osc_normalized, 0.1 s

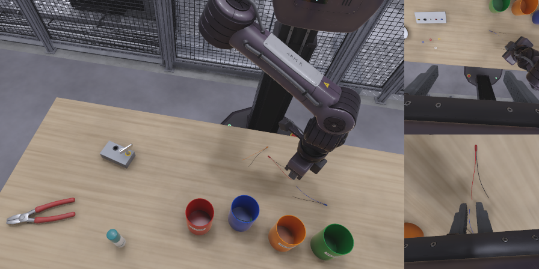R 485 11 50, 0 0 -100, -84 55 0, 14. L 498 201 409, 0 0 -100, 0 -100 0, 110. Camera 865 -199 782, -52 -8 -85, -18 98 2

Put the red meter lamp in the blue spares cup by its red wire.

[-0.002, 0.000, -0.047, 0.000, 0.001, 0.006, 0.75, 0.000, 0.000, 0.000, 0.000, 0.000, 0.000, -1.00]
